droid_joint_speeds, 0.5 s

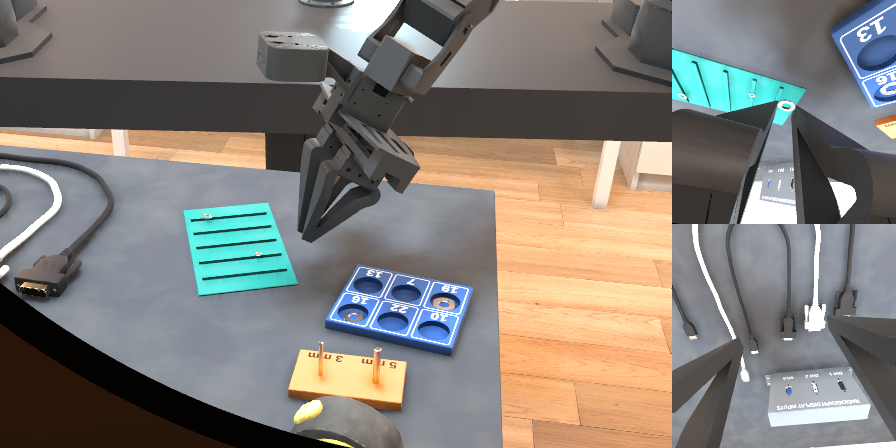R joints 17 18 84 1 79 17, 481 -338 181, -2 2 -100, 1 100 2, 66. L joints 43 52 56 20 46 -40, 500 -11 48, 16 -49 -86, 95 30 1, 12. Camera 1110 1 396, -87 2 -49, 0 100 3

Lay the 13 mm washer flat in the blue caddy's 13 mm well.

[0.00, 0.00, 0.00, 0.00, 0.00, 0.00, 0.00, -0.26, -0.04, 0.12, 0.14, 0.13, -0.41, 0.84]
